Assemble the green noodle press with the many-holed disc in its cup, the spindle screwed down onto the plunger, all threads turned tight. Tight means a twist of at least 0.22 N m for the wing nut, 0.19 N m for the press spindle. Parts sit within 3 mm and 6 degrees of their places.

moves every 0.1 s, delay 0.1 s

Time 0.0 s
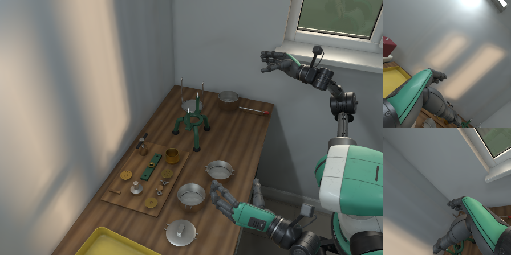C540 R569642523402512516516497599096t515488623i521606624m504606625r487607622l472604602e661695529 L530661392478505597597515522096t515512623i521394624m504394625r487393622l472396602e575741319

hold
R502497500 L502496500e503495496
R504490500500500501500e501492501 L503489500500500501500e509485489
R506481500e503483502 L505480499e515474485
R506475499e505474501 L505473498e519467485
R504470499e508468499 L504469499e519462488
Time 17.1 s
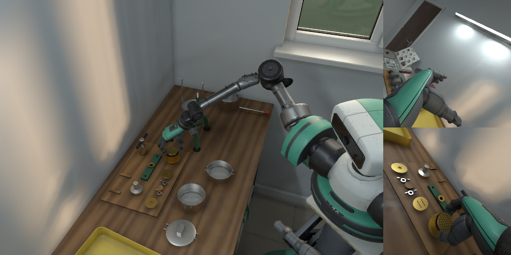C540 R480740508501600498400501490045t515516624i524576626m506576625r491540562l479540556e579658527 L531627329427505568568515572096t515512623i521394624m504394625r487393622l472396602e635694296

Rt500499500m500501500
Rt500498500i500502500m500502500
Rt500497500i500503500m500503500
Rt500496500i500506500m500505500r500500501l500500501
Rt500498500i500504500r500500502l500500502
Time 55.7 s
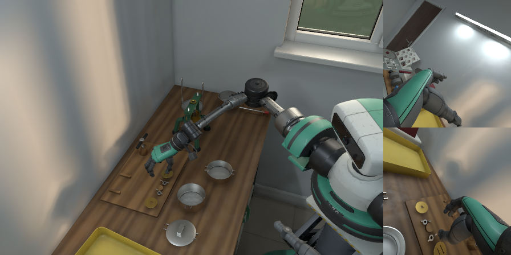C540 R469734466490599501404490474042t515518625i524575625m506575626r490540566l478539559e563680525 L531627329427505568568515572096t515512623i521394624m504394625r487393622l472396602e635694296

R498526491
R500512498500500499500
hold
hold
hold
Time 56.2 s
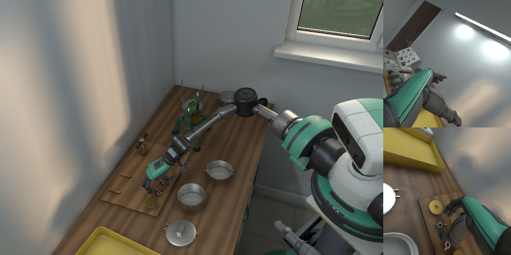C540 R468746460501600500404501471042t515518625i524575625m506575626r490540566l478539559e556686520 L532627329427505568568515572096t515512623i521394624m504394625r487393622l472396602e635694296

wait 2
R501500500t500504500i500497500m500496500
R501502500t500505500i500495500m500494500
R502504501t500505500i500495500m500494500
R502505501t500505500i500495500m500495500
R502505501t500503499i500499500m500498499
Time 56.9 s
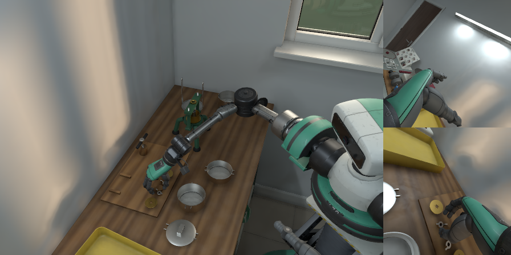C540 R468747460500600500404500471032t515523625i524570625m506569626r490540566l478539559e556686521 L531627329427505568568515572096t515512623i521394624m504394625r487393622l472396602e635694296

R502505501t501511498i499495499m500494498r500500498l501500499
R502505501t500502500i500499500m500498500r500501500l501500500
R501505501t500507499i500496499m500496499r500500498l500500499
R501506501t499496501i500501501m500503501r500500501l500500501
R501506500
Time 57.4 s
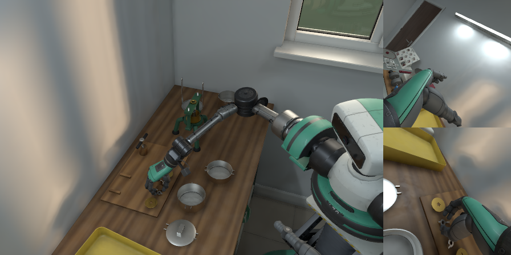C540 R469749461500600500404500471019t515531623i524566625m506564624r490540565l479540558e557686521 L531627329427505568568515572096t515512623i521394624m504394625r487393622l472396602e635694296

R501506500m500503501
R500506500
R500506500
R500506500
R500505500
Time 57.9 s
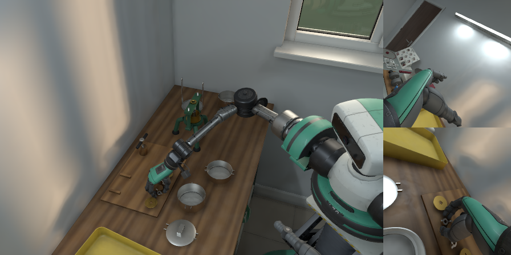C540 R469753461500600500404500471026t515527624i523568626m506567625r490540566l479539559e556687521 L531627329427505568568515572096t515512623i521394624m504394625r487393622l472396602e635694296

R500505500
R501506500
R501500500i501500500
Rt501500500
R500500500
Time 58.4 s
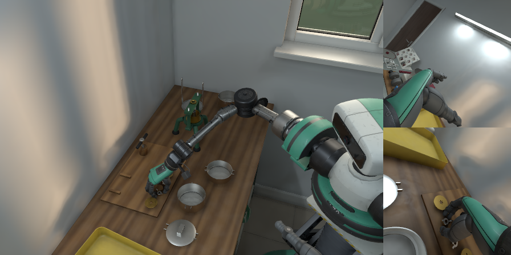C540 R469753461500600500404500471026t515526624i524567626m506567625r490540566l479539559e556687520 L532627329427505568568515572096t515512623i521394624m504394625r487393622l472396602e635694296

hold
Ri500501500
hold
Rt500505500i500494500m500495500
R500499500i500495500
Rt500505500i499494500m500495500
Rt500504500i499494500m500495500
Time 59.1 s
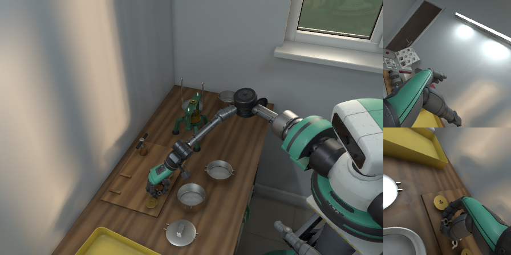C540 R469753461500600500404500471019t515530624i524563626m506564626r490540566l479539559e556687520 L532627329427505568568515572096t515512623i521394624m504394625r487393622l472396602e635694296

Rt500504500i500494500m500495500
Rt500504500i500494500m500494500
R500499500t499499500i500494500m500500499
Rt500504499i499498499m500497498
Rt500509497i499497498m500495497r500500498l500500499
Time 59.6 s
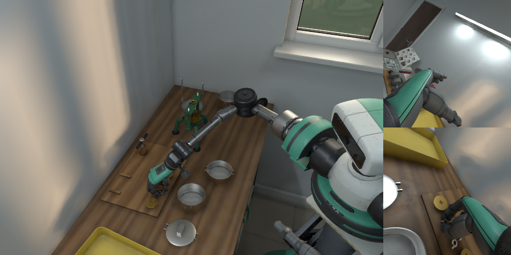C540 R469753461500600500404500471012t515531625i524555626m506560626r490540566l479539559e556687520 L531627329427505568568515572096t515512623i521394624m504394625r487393622l472396602e635694296

R500498501i499499499m500496499r500500497l500500497
R500487501500499501500t501508498i500498499r500500497
R501472502i499497499r500500497l501500498
R504454511500499507500t501506498m500495498r500500497l501501498
R509442522500498513500
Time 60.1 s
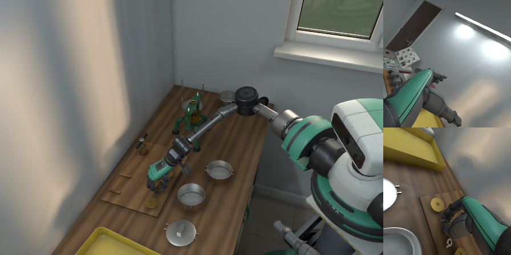C540 R469746461499600500405499470010t516533624i524557626m506560626r490540562l479540556e557685521 L531627329427505568568515572096t515512623i521394624m504394625r487393622l472396602e635694296

R514440536502499521500t500507498r500501498l500500498
R518445544504500526500r500501498l500500498e561466523
R521453551506500525500t500508498i500496498r500501498
R521458554507500520500t500509498i499495498m500495498r500501498l500501498
R520463558507501512500r499501498
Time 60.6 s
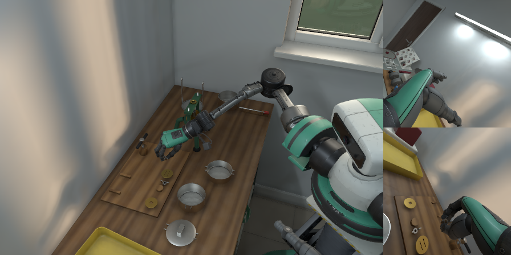C540 R476719482462592506412466468010t516533624i524556625m507559626r490541559l479540553e582670532 L532627329427505569568515572096t515512623i521394624m504394625r487393622l472396602e635694296

R520466560507501504500i499496499r499501498l500501498
R520468562507501499500m499495498e542456485
R520468562507502498500e537475489
R520471563507502497500e534502497
R521474564506502496500r500501499e529519503
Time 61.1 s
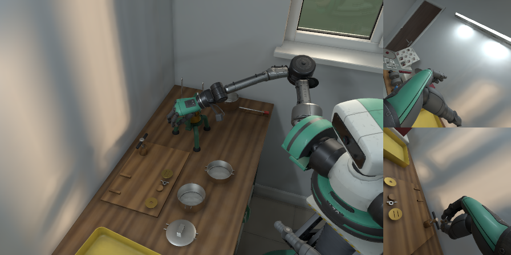C540 R486702512457588519413465466009t515533624i524556626m506559626r490542557l478542551e607654528 L532627329427505568568515572096t515512623i521394624m504394625r487393622l472396602e635694296

R522478566504502493500t501508498
R522480566500503489500t500507498i499497499m500496498
R522483568495503482500t500508498r500500501l500500501
R521486568489503478500t500509497i499496498m500495498
R520493566486503478500r500500499
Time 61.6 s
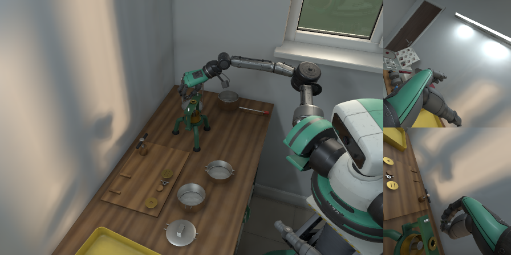C540 R498692545475595519407482470010t515533625i523556626m506559626r490543557l478542551e614663531 L532627329427505568568515572096t515512623i521394624m504394625r487393622l472396602e635694296

R520501563485504480500r500500499l500500499
R517511551488503486500
R512520534493502492500
R506519517498501496500
R503509506
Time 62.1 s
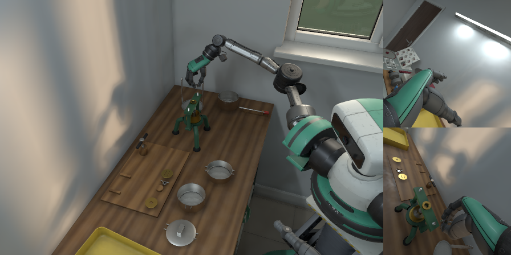C540 R507696569499600499403499475009t515534624i524556625m506559626r490543556l478542551e597666533 L531627329427505568568515572096t515512623i521394624m504394625r487393622l472396602e635694296

hold
R500500500
hold
hold
hold
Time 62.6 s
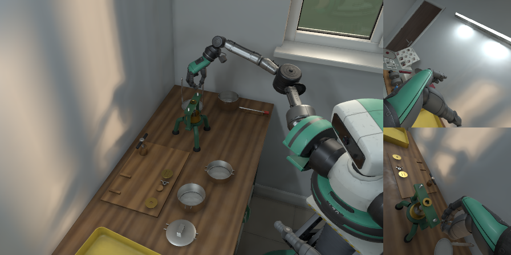C540 R508697570500600500403500475009t515534624i524556625m506559626r490543556l478542551e597667533 L531627329427505568568515572096t515512623i521394624m504394625r487393622l472396602e635694296

hold
R502500494
R503501489
R504504487
R503506489
R502505493t500508498i500497499
